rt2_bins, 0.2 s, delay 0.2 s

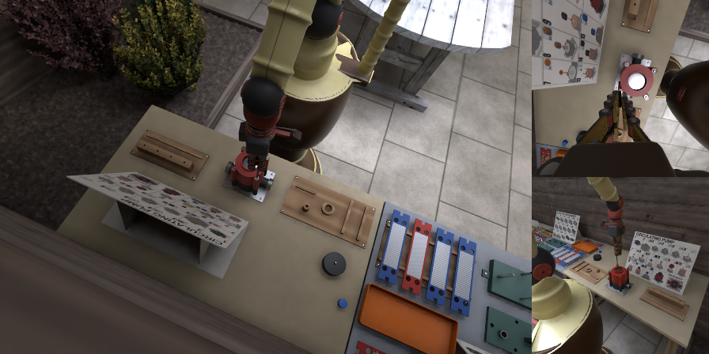R 465 9 1021, 0 2 -100, -96 -27 -1, 4. Base. Camera 827 124 1756, -41 -9 -91, -39 92 8

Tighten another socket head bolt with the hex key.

0 127 129 128 127 128 39 255 128 128 128
